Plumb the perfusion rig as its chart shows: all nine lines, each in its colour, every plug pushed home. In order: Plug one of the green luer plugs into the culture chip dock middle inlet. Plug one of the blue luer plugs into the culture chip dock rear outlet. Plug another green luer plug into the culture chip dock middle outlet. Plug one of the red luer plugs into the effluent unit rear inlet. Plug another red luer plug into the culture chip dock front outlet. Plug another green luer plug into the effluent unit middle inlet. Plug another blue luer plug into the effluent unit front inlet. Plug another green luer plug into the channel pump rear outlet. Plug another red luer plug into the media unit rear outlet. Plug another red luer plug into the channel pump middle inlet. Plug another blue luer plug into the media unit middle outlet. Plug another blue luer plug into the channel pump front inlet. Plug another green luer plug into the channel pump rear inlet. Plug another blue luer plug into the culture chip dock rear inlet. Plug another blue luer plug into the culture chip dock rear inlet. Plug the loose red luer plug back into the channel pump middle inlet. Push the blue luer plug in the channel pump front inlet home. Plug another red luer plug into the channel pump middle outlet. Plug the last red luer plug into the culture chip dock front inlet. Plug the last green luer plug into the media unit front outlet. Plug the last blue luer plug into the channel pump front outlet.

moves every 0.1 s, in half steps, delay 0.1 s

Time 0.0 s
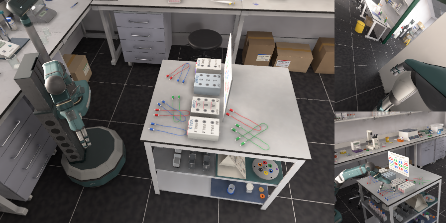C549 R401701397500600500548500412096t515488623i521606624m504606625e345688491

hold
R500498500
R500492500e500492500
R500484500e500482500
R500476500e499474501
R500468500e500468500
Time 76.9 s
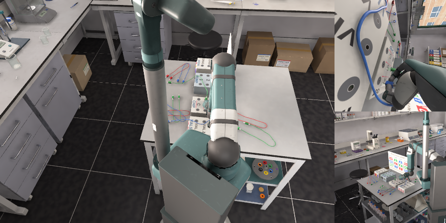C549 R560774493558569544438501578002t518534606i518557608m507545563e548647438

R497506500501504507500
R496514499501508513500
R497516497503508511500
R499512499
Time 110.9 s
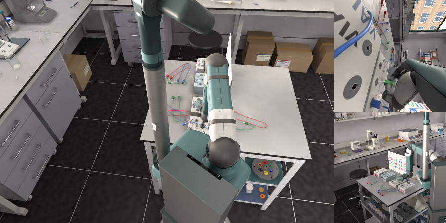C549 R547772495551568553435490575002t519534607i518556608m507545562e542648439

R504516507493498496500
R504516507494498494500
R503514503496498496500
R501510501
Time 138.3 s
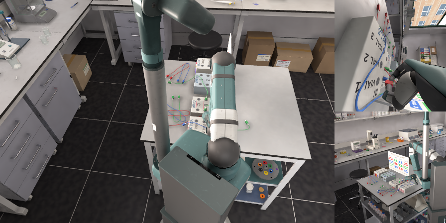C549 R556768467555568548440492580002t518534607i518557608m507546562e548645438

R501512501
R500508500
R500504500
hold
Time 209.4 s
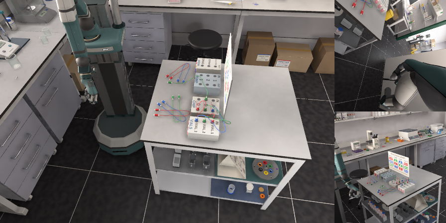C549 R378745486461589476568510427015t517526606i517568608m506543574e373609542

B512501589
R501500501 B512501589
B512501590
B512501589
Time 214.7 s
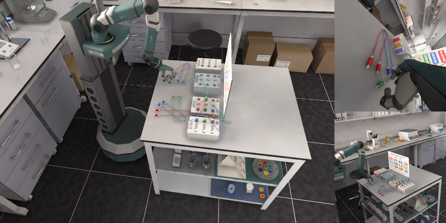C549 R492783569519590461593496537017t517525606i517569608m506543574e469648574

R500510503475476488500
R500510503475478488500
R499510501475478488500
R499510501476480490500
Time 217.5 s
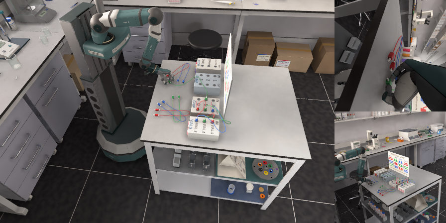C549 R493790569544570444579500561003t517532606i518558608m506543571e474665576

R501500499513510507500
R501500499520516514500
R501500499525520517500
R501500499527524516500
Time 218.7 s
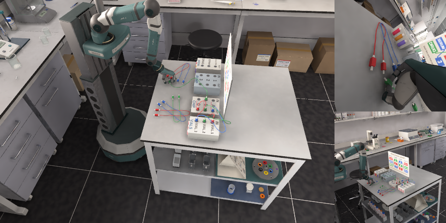C549 R491791569505597475599500517003t517532606i518558607m506543570e470651572

R499502499524532502500
R499502499523532500500
R500500497523532500500
R500500497523532497500
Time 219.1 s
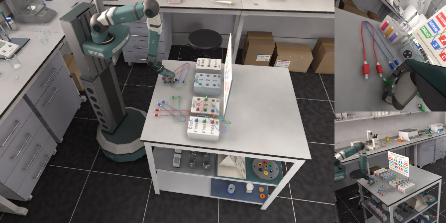C549 R491791569500600492600500494003t517532606i518558607m506543570e470651571

R499500499523534495500
R497502500523534495500
R499502499523532495500
R500500497521532493500
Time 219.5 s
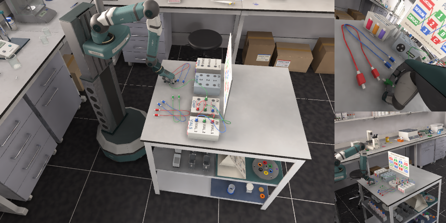C549 R491791570503600509595500470003t517532606i518558607m506543570e470651569

R497500497521532490500
R497500497521532488500
R497502497521530488500
R499502499521530485500
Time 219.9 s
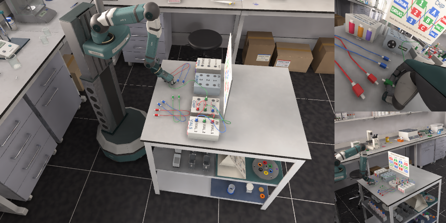C549 R491791570513597522586500449003t517532606i518558607m506543570e470654567

R497502500521530485500
R497502500521528482500
R497502500521528479500
R497502500521526479500
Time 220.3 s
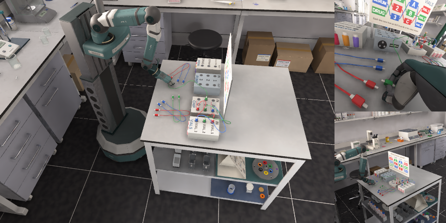C549 R492791570530590533573500432003t517533606i518557607m506543570e471658566

R497502500522524476500
R499502499520522475500
R499504499520520475500
R499504499517516478500
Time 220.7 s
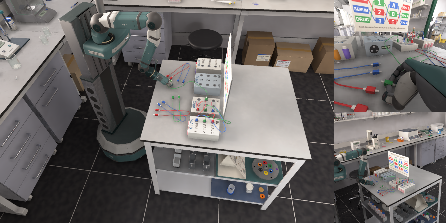C549 R492791571550577539561500420003t518533606i518557607m506543570e473667566

R499502499513512482500
hold
R500502500501502496500
hold
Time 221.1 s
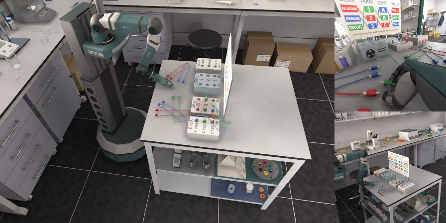C549 R492791571561569540555501416003t518533606i518557607m506543570e473674565

hold
Rt500502499i500497499
R500500500t501507497i502492497m500500499
R500492500t501513493i502487493m500500497
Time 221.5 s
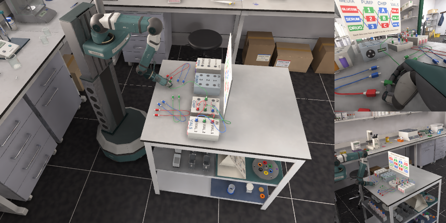C549 R492791571561568540555500416002t518533606i519557607m506543570e473675565

R501478499497498500500t502515492i503486491
R504460493489494503500t501510495i500490494m500500497
R509448483482492504500t500507496i498493496m500500497
R516444468473490507500m500500497
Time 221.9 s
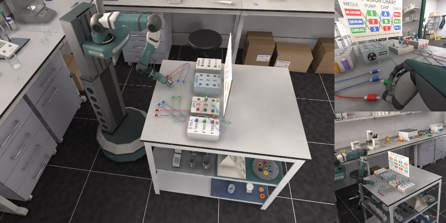C549 R493785570559571538557497418001t518534606i521556608m506543567e473670565

R523448452467488507500m500500497
R528452440463488508500m500501498
R529454435465490509500
R529454432463490511500
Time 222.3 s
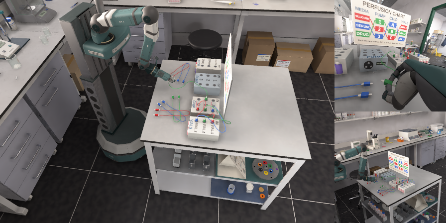C549 R497775559553581524564481425001t518534606i519556608m506544563e469655560

R531456434464488512500t500509496i502491495
R532458435464488512500t500510495i502490494
R535460441466486511500t500511494i502489493
R542462454467484512500t501512493i502487492
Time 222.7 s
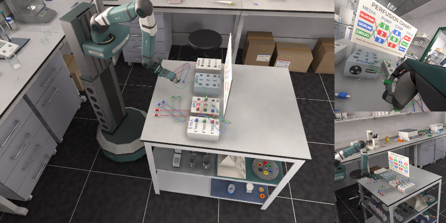C549 R504766545544589507572469438001t518534606i519556608m506544563e462642555

R551466467469480511500t501513493
R560470481469478511500t501514492i503486491
R564472488472476511500i502486491
R565474492472476511500
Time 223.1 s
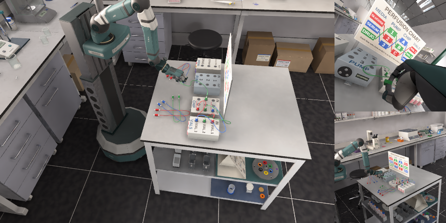C549 R515760538537593492583463457001t518534606i519556608m506544563e459635556

R565474492470476510500t501516491i504485490
R565474492470476510500t501516490
R565474492470478510500
R567476494472478508500
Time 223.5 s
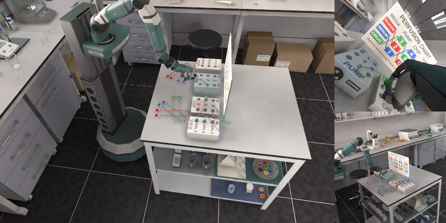C549 R528755536533592478591463480001t518534607i519556608m506544563e458632559

R565478495472478508500
R565488501470476510500
R565498506470476510500
R565508509470476507500
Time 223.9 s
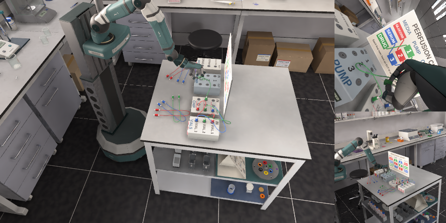C549 R543751535531587462595469506001t518534606i519556608m506544563e461635562

R566514511470476507500
R566518514470476507500
R565518515470476507500
R563518516470476507500
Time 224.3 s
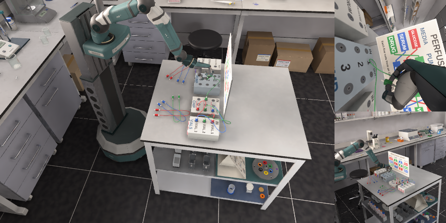C549 R556754536534580452593476526001t518534606i519556608m506544563e464641563

R559520515472478505500
R547530510473480504500
R534536509477484503500
R517534506486490503500t499516490i503484489
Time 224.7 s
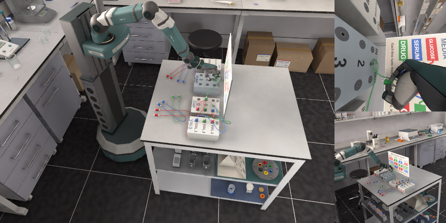C549 R567759538539571442589487544001t518534606i519556608m506544563e469651565

R504524504493494501500
R499512501
hold
R500500500
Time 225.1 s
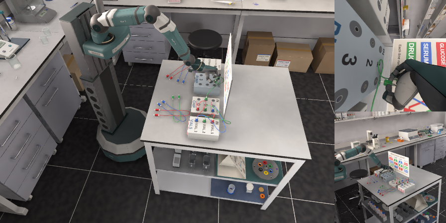C549 R568763539541568440587490548001t517534606i520556608m506544563e471657566

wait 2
R501506499499500499500
R503512497
R501516496
R501516496
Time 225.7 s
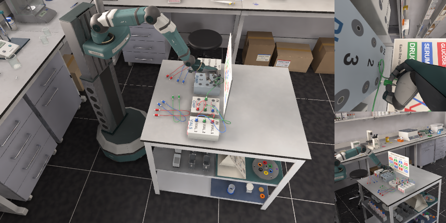C549 R569764538541568439587490548001t517534606i520556608m506544563e471658566

R501512499
R501508499
R500506500
hold
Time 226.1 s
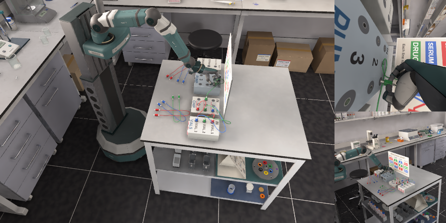C549 R569767538541568439587490548001t517534606i520556608m506544563e471661565

hold
R500506500
hold
R496506501
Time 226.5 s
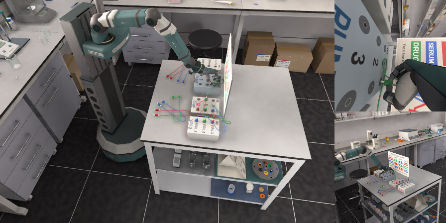C549 R569767538541568439587490548001t516534606i520556608m506544563e472661565

R494506503
R493508501499498501500
R491508503494496497500
R490510504489494494500
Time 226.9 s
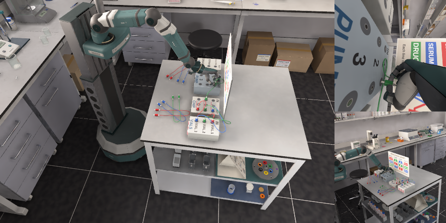C549 R569767538542567439587490548001t515535606i520556608m506544563e472661565

R491508506487494493500
R491508506489494494500t503515492
R494506503492496497500
R496508501
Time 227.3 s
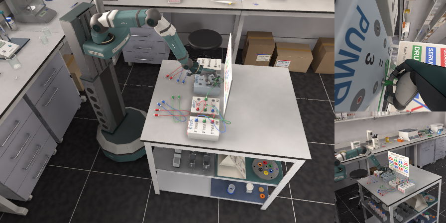C549 R568767539547560436584489552001t515535606i520557608m506544563e472662566

R497508500
hold
hold
R494512500
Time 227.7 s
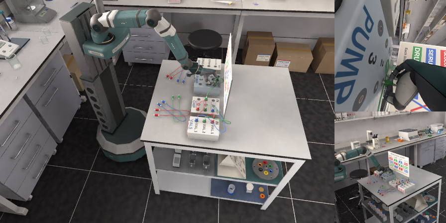C549 R568767539548559435584490553001t515535606i520557608m506544563e472663566

R492516500
R492520500
R493520498
R493522498
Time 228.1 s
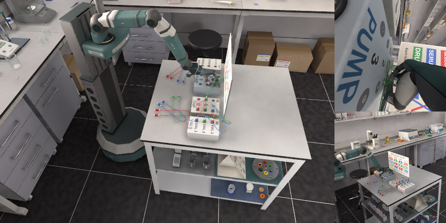C549 R567768539548559435584490553001t515535606i520557608m506544563e472663566

R493522498
Rt505515492
hold
R494508500
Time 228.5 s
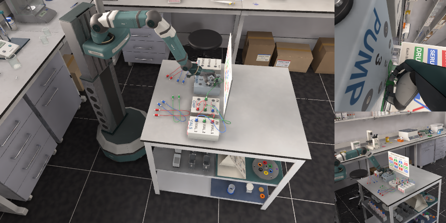C549 R567769539548559435584489553001t514535606i520557608m506544563e472664566

R496500501t506516491i503482489
hold
hold
hold
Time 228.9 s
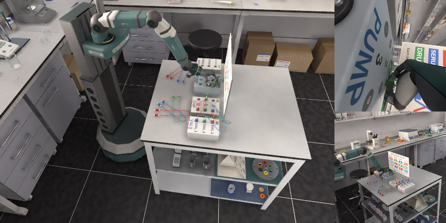C549 R567770539548559435584490553001t515535606i518557609m506544563e472664566

R496504501
Rt504513493i503486492
R496506501t501505498i501495498
Rt500499500i500501500
Rt500496500i500503500
Rt500494500i499505499
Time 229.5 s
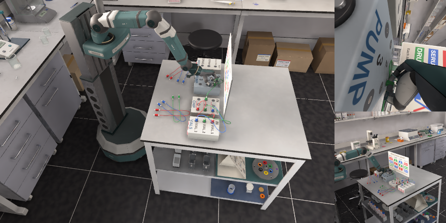C549 R567770539548559435584490553002t514534606i518559609m506544563e472664566

Rt501494501i499507498m500499505
Rt502498500i499507498m500500506
Ri500503500m500500506
Rt502501499i500499500m500500506
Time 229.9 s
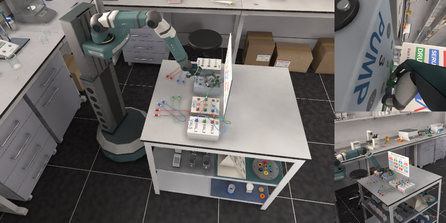C549 R567770539548559435584490553012t516528607i517566607m506544568e472664566

Rt501501500
Rm500500503
Rm500500502
hold
R500498500t500493500i499506500
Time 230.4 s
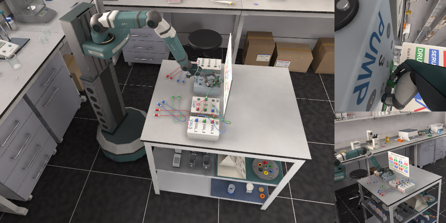C549 R567770539548559435584490553010t517530606i517565608m506543574e472664566

R497496503t498484504i497516504
R494490508i498515504
R490482515500498500500t499490503
R484476521500498500500
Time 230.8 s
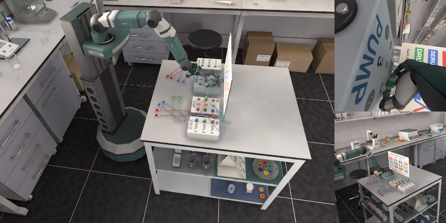C549 R566769540548559435584490554031t515515610i515580611m506543574e472662567

R480470525500496500500
R477466525
R473460527507500499500
R466456528514504500500
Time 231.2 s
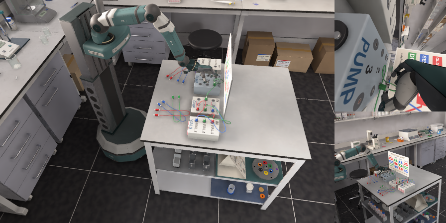C549 R562763545550559437583490555035t516513611i515581612m506544574e471655568

R457456528523508500500
R450460526530512499500
R446466525534516498500
R443470522535516499500t501505496i501494496
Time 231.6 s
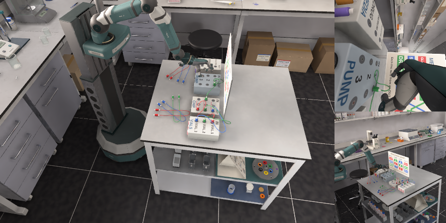C549 R554755551547568444585482549035t516513611i515581612m506544574e467642571

R440476522534516500500t501512496i501488496
R439480520534518500500i501489497
R438484519535518499500t501506499i501494499
R438488519534518500500t500500499i500496500
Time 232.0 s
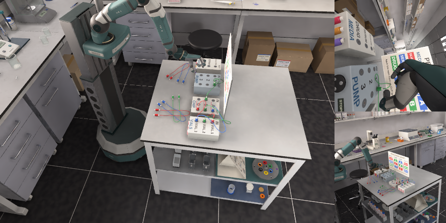C549 R541750557542580457590471533020t517522607i517571608m506544574e461632572

R435494519533518499500t500499500i500497500
R435496519533518499500t500500499
R435498519534520500500t500503500i500499500
R436500518534520500500t500502500
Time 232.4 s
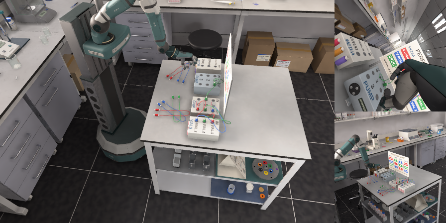C549 R527748561538588472593464512017t517523606i517567608m506543574e457626573

R438504519533520499500t500502500i500497499m500500499
R436508520533518499500t500502500i500499500m499500500
R436512520531518500500t500502499i500498499m500500499
R436514520531520500500t501501500i500501500m500500501
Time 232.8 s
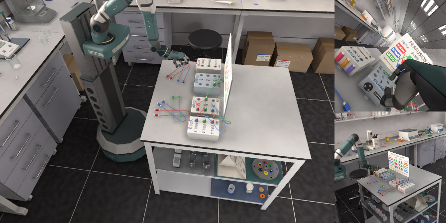C549 R512749567535593491592464488013t517526606i517565608m506543574e455623573

R436518520533520499500
R439522520533520499500
R440528522533520499500
R442534523531520500500
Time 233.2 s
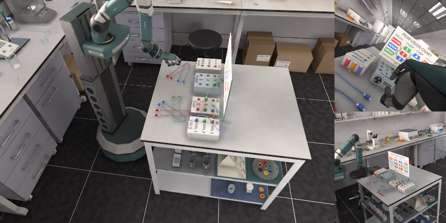C549 R500752571536593506589468469012t518527606i518566607m506543575e457625573

R446540525533520502500
R452546525534520500500
R457554525533520499500
R463560525531518500500
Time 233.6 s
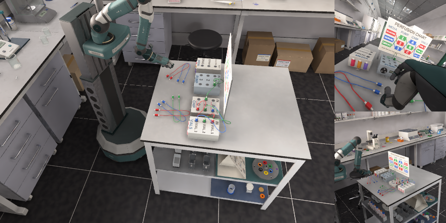C549 R489760576537590523584478450013t518527606i518566607m506543575e463634573

R474564525533518502500
R484566524531518500500
R493564521527514502500
R500556517521510502500
